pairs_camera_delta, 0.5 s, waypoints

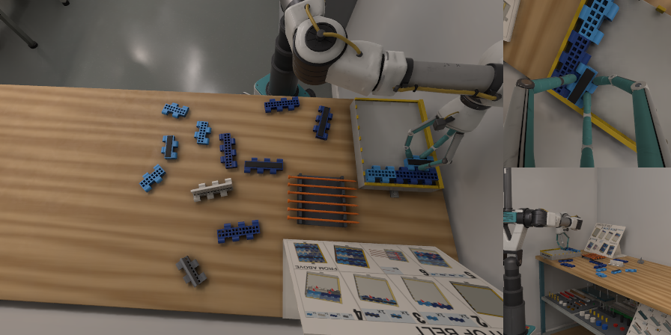R 484 -26 669, -2 58 81, 5 -81 58, 33, tips 0 -29 199, 17 10 199, -17 10 200. Base. Camera 682, 0 -34 -94

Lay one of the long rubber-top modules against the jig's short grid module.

position x=-45 y=-37 z=-13 rotation rx=+2.6 ry=-4.8 rz=-12.7 grip=-1 thumb thumb_x=+0 thumb_y=-1 thumb_z=+0 index index_x=-1 index_y=-1 index_z=+0 middle middle_x=+0 middle_y=+0 middle_z=+0 | base forward=+0 left=+0 turn_left=+0.0
